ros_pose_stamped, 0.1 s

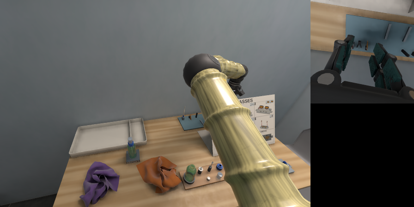R 915 -406 148, 4 1 -100, -15 99 0, 44. Base. Camera 138 7 677, 81 7 -59, 9 -100 0
pose: {position: {x: 0.9152, y: -0.4065, z: 0.1476}, orientation: {x: -0.073, y: 0.997, z: 0.004, w: 0.021}}
gripper: {position: 0.0445}
base: {forward: 0.0000, left: 0.0000, turn_left: 0.000}

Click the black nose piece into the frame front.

pose: {position: {x: 0.9173, y: -0.4046, z: 0.0972}, orientation: {x: -0.069, y: 0.997, z: 0.004, w: 0.025}}
